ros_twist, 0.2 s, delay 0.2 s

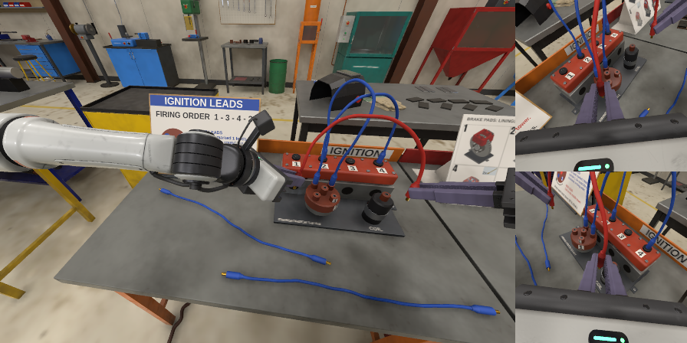R 443 -359 203, 62 54 -57, 66 -75 0, 14. L 478 -86 205, 48 -66 -58, -81 -59 0, 14. Base. Camera 155 1 504, 76 1 -65, 1 -100 0

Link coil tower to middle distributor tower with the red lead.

right_twist: {linear: {x: 0.078, y: 0.008, z: -0.047}, angular: {x: 0.07, y: -0.07, z: -0.04}}
right_gripper: {position: 0.000}
left_twist: {linear: {x: 0.063, y: -0.128, z: -0.050}, angular: {x: -0.08, y: -0.04, z: 0.03}}
left_gripper: {position: 0.000}
cmd_vel: {linear: {x: 0.000, y: 0.000}, angular: {z: 0.00}}
